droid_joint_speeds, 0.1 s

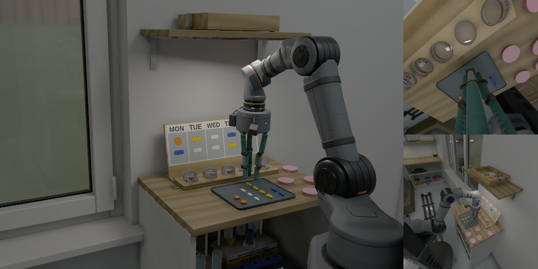R joints 77 -32 18 98 -21 76 -29, 340 -400 840, 0 0 -100, -62 -79 -1, 23. Torso joints 566. Base. Camera 183 742 1253, 26 -93 -25, -96 -27 2

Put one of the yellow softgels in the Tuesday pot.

[0.02, -0.07, 0.00, 0.28, 0.12, -0.34, 0.16, 0.82, 0.000, 0.000, 0.000, 0.00]
